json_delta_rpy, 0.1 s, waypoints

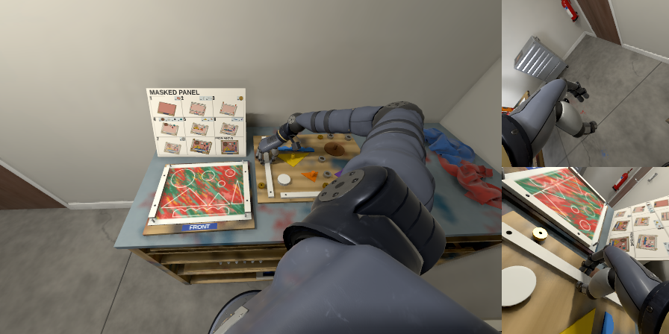R 439 -503 898, 0 0 -100, 70 72 0, 18, tips 15 28 124, 23 60 125, 6 61 125, -10 41 57, -21 40 52. L 542 403 1183, -7 -3 -100, -85 -52 8, 52, tips 15 -13 124, 24 -80 125, 6 -80 125, -10 -40 66, -21 -40 59. Base. Head -46 49. Camera 104 -56 1498, 46 -47 -75, -72 -70 0

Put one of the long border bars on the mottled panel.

{"right": {"position": {"x": 7.2, "y": 7.0, "z": 60.0}, "rotation": {"roll": 0.1, "pitch": 0.0, "yaw": 0.5}, "grip": 0.04, "thumb": {"thumb_x": 1.0, "thumb_y": 9.7, "thumb_z": -2.3}, "index": {"index_x": -0.7, "index_y": -5.6, "index_z": -2.1}, "middle": {"middle_x": 0.2, "middle_y": -4.6, "middle_z": -1.9}, "ring": {"ring_x": -0.2, "ring_y": 1.1, "ring_z": -1.1}, "little": {"little_x": -0.1, "little_y": 1.2, "little_z": -1.1}}, "left": {"position": {"x": 0.0, "y": 0.2, "z": 0.0}, "rotation": {"roll": 0.2, "pitch": -0.8, "yaw": 0.0}, "thumb": {"thumb_x": 0.1, "thumb_y": 0.3, "thumb_z": 0.0}, "index": {"index_x": 0.0, "index_y": -0.2, "index_z": 0.0}, "ring": {"ring_x": -0.1, "ring_y": -0.2, "ring_z": -0.4}, "little": {"little_x": 0.1, "little_y": -0.3, "little_z": -0.1}}, "head": {"pan": 0.1, "tilt": 0.0}}
